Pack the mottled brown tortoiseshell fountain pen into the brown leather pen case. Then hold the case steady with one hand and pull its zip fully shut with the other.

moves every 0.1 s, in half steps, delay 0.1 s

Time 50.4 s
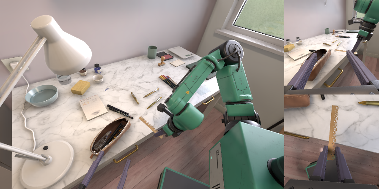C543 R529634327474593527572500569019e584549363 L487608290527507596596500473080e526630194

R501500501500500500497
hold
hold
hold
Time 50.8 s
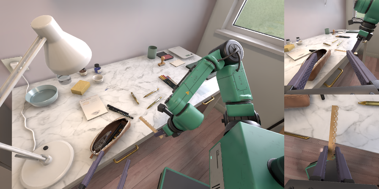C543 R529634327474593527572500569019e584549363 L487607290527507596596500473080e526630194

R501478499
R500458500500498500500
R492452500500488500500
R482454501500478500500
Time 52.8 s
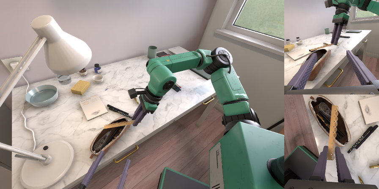C543 R498615328464593489469499595019e582560370 L487607290527507596596500473080e526630194

R469500501501462501500e470520500
R470500500501462501500
R470500500500462500500
R469500501500462500500e468502486
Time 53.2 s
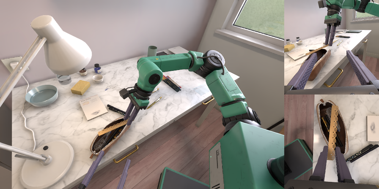C543 R491615329469593480443499582019e575563370 L487608290527507596596500473080e526630194

R469500501500462503500
R472498502500466503500
R479500500501472501500
R486500499501480501500
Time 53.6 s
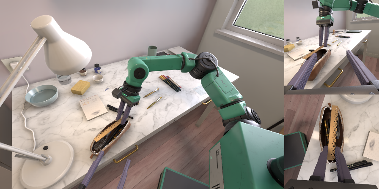C543 R485615329475593472424499565019e569564367 L487608290527507596596500473080e526630194

R494498500499490501500
hold
hold
R500498500501500501500
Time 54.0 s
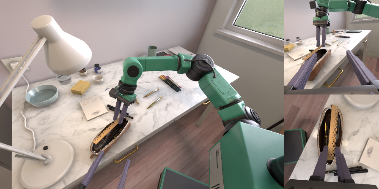C543 R483615329477593470418499558019e566565366 L487607290527507596596500473080e526630194

hold
R503502500
R503516500503500497500
R503530500506500497500
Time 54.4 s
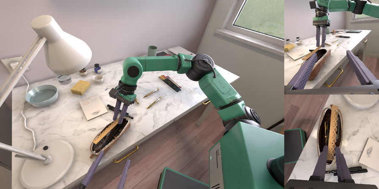C543 R482616329477593470418498558019e566565366 L487608290527507596596500473080e526630194

R501536499506500497500
R504534499506500497500
R503534500504500496500
R500522500503500497500
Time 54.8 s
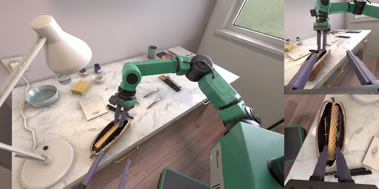C543 R483623329479594474418497557019e565566365 L487607290527507596596500473080e526630194

R503516500
R503512500503502500505
R503508500
hold
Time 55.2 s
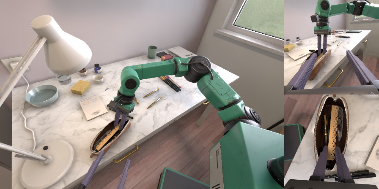C543 R482627329480595477419497558019e564567365 L487607290527507596596500473080e526630194

hold
hold
hold
R503478503
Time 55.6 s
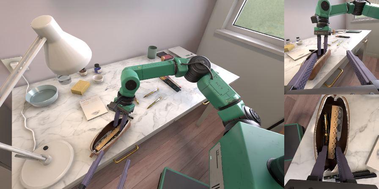C543 R483628329480595477419497558024e564567365 L487608290527507596596500473080e526630194

R504456504500498500500
R501444516496496501500
R496446531491492502526
R488472555484486506500
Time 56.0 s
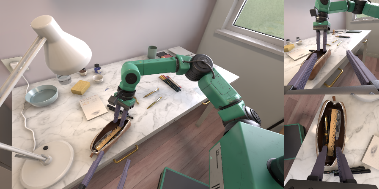C543 R482618331480594474417498556024e565565365 L487607290527507596596500473080e526630194

R481500574480480508500e494530508
R481524574480480508500e484528501
R483540562483484508500e480528496
R488544541490490507500e482520495
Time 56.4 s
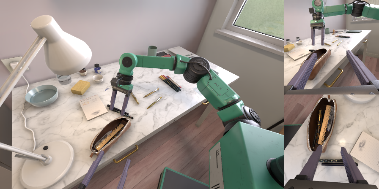C543 R478620346480588458410501545050e562571366 L487608290527507596596500473080e526630194

R496538520e492510497
R500522506e494502497
hold
R503498500501500501500
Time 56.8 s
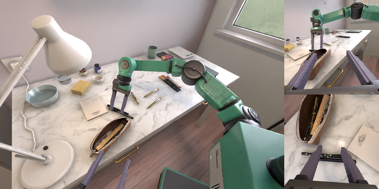C543 R477627351480587455409500542050e561572365 L487607290527507596596500473080e526630194

R503498500
R501500499
R501512499
R503524500
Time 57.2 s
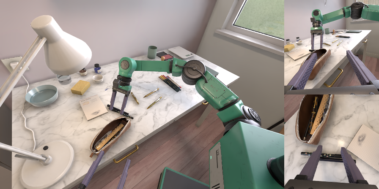C543 R477627351479587455409500542050e562572365 L487608290527507596596500473080e526630194

R503526503
R504518507500502500500
R509508516500506500500e506496503
R513500523500508500500e511494506
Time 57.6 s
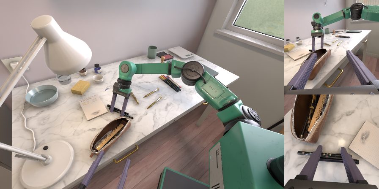C543 R477632351479587455409500542050e562573366 L487608290527507596596500473080e526630194

R513498526500510500500e514498509
R513498529500510500500e514500509
R514498528500510500500
R513500526500510500500
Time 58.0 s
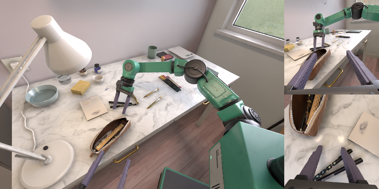C543 R480632358476587457413500549050e566572368 L487608290527507596596500472080e526630194

R513498526500510500500
R513498526500512500500
R513498523500510500500
R512498519500508500500
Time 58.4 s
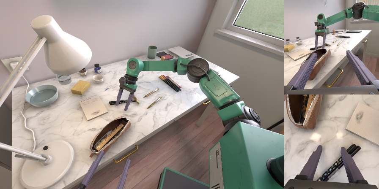C543 R482632363472587458417500556050e569571370 L487607290527507596596500472080e526630194

R508498512
R504498504500502500500
hold
hold
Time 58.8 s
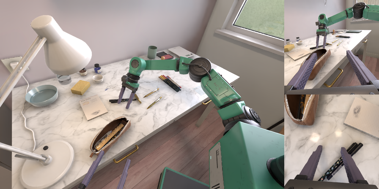C543 R484632366471587459419500559050e571571371 L487607290527507596596500473080e526630194

hold
hold
hold
hold
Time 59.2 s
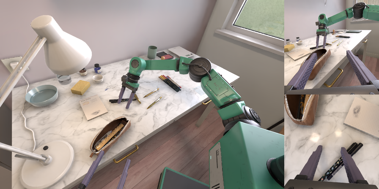C543 R484632366471587459419500559050e571571371 L487607290527507596596500473080e526630194

hold
hold
hold
hold
R501478499500502500500
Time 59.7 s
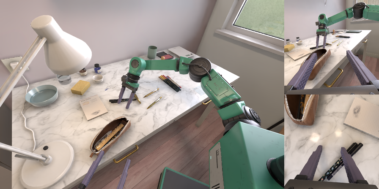C543 R484632366471587459419500559050e571571371 L487607290527507596596500473080e526630194

R501460501500506500500
R501468507498516504500
R500486511497528506481
R499494514497534506500
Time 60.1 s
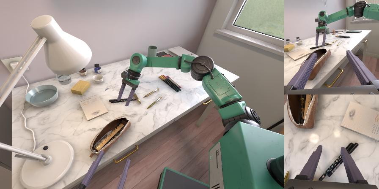C543 R483627367466586462425499566050e575569372 L487607290527507596596500472080e526630194

R501498516497534506500
R501498516495534507500
R501500518495534507500
R501498518497534506500
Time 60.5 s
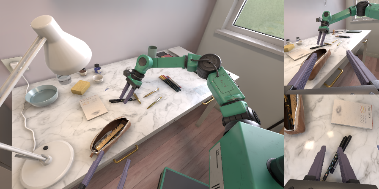C543 R483626371453583470445499583031e583568374 L487607290527507596596500472080e526630194

R502500517497534506500
R501498516497534506500
R501498516497532506500
R502498511498526504500
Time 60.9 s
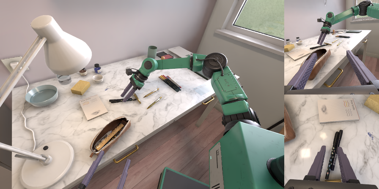C543 R483627375443580481468499595031e589566375 L487607290527507596596500472080e526630194

R502500509499518501500
R501500504499508501500
hold
hold
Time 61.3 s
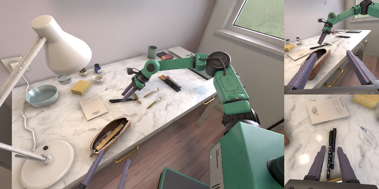C543 R483627377440579487479500598031e590565375 L487607290527507596596500472080e526630194

hold
R497510497
R494522497
R497524497
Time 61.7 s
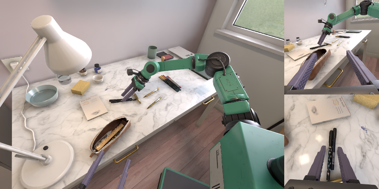C543 R482629377440579487479500598031e589566375 L487607290527507596596500473080e526630194

R500518497
R501510499500502500500
hold
hold
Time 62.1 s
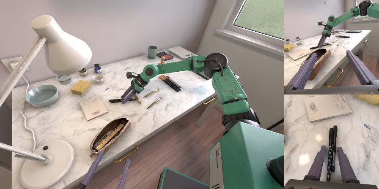C543 R482632377440579487480500598031e588567375 L487607290527507596596500473080e526630194

R501496499501500501497
hold
hold
R501498499500500500497
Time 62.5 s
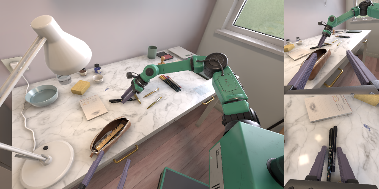C543 R482632376439579488480500598028e588567375 L487607290527507596596500473080e526630194

hold
R501500499500500500497
hold
R501498499500500500497
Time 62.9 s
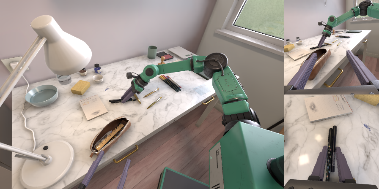C543 R482632376439579488480500598022e588567375 L487607290527507596596500473080e526630194

hold
R503498500500500500497
hold
R501498499
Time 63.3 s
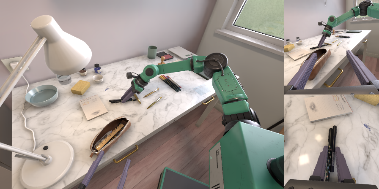C543 R482632376440579487480500598019e588567375 L487607290527507596596500473080e526630194

hold
hold
hold
hold
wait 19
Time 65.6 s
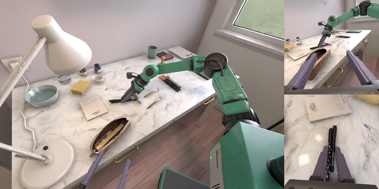C543 R482632376440579487480500598019e588567375 L487607290527507596596500473080e526630194

hold
hold
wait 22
R503496497500506500500
R504496496500514500500
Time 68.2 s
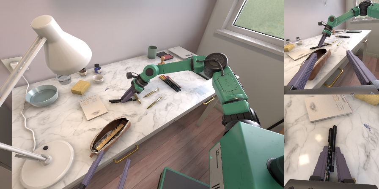C543 R482632376439579488481500598019e588566375 L487607290527507596596500473080e526630194

R505498493500524500500
R505498490501530499500
R507496490501532499500
R507496490500534500500
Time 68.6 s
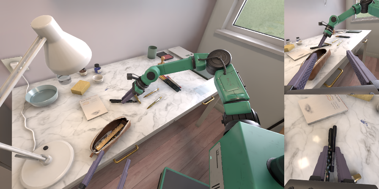C543 R482632375439579498496500600019e588560372 L487607290527507596596500472080e526630194

R509496492500534500500e478450461
R509496492500534500500e475456458
R507498490500534500500e473464459
R509500489499534499500e478482476
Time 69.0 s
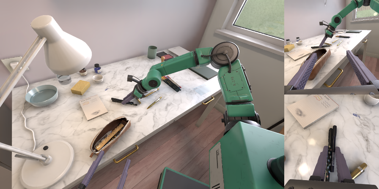C543 R484632373440579516525500597019e582547361 L487608290527507596596500472080e526630194

R510500491499534499500e485498492
R510500493500534500500e485504498
R510500493500534500500e483508499
R509498492500532500500e482510501
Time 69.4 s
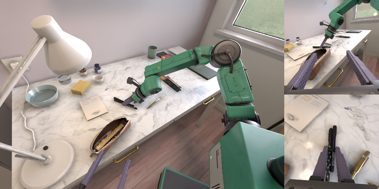C543 R486632371445579528546500589019e580547360 L487607290527507596596500473080e526630194

R507498493500526500500e483508499
R506498495500518500507e486506499
R503498497500510500500e492504500
R503500500
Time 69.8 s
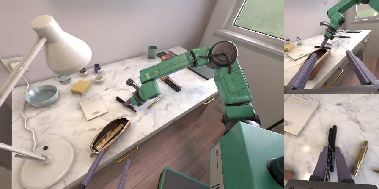C543 R487632370452579539563500578019e577549360 L487607290527507596596500473080e526630194

hold
hold
hold
R501476499e512504510
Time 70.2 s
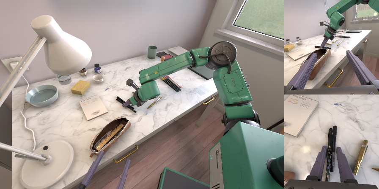C543 R487632370453579539563500578026e577549360 L487607290527507596596500473080e526630194

R502456496500496503500e525510521
R502462490500484503500e534520531
R499478484501472504500e537530537
R499486482500466506500
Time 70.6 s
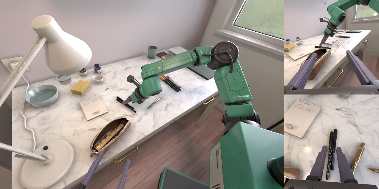C543 R487625368448578535556501583026e584553366 L487607290527507596596500472080e526630194

R500490479498464507500
R500490476498462507500
R501490477500462506540 L501498499500500500460
R501490477500464506540 L497500500497500503460
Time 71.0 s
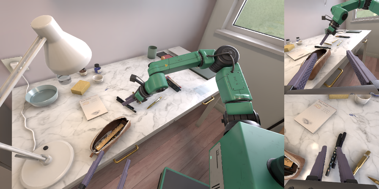C543 R487623364437576518531503595026e592559372 L487607290527507596596500472080e526630194

R501490477498464507540 L490502501493502504460
R502490476498462507533 L483504502490504507479
R502490476498462507500 L477504505487504509500
R502490476498462507500 L474504505484506509500
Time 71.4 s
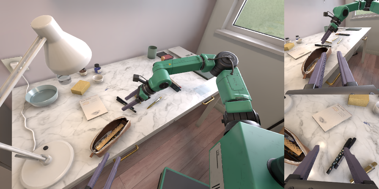C543 R487621359431572499503505600078e598568377 L484608291529514595596502470021e521626197

R502490476500462506500 L470504503483506511500
R504492475500462506500 L469506504481506512500
R505494473498462507500 L470506503481506512500
R505496473498462507500 L470506503483504511500
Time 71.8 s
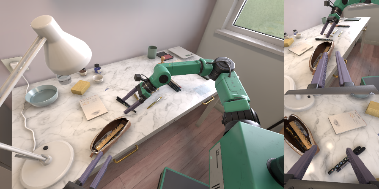C543 R487619353431569478475505597080e600575379 L477610292532529590594505465021e513619202

R505496473500462506500 L467506503483504511500
R507498472501462507500 L467506503481506512500
R507502472500462508500e487504501 L469506501481506512500
R507502472498464507500e482492498 L470506503481506512500
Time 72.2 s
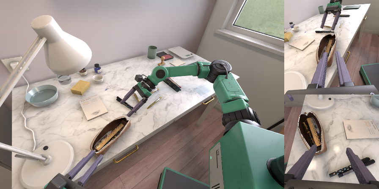C543 R488619348437566459448504585080e598577379 L469612293533544584591507460021e506612209

R508500471498464507500e475488496 L470506503481506512500
R508500473498462507500e472488496 L472504502485504511500
R510502475500464506500e471486494 L476502500487504509500
R508500479500472506500e473490495 L482502501488502508500
